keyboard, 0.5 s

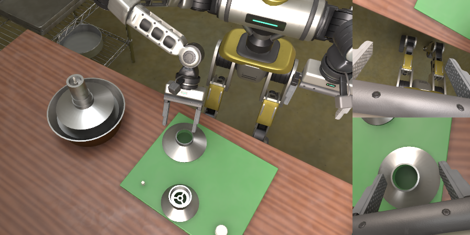R 11 788 483, -15 82 -55, -96 0 26, 79. L 326 606 423, 0 100 0, -94 0 35, 110. Base. Camera 1745, 0 84 54, 100 0 0

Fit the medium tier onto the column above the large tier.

R> d15 f18 s7
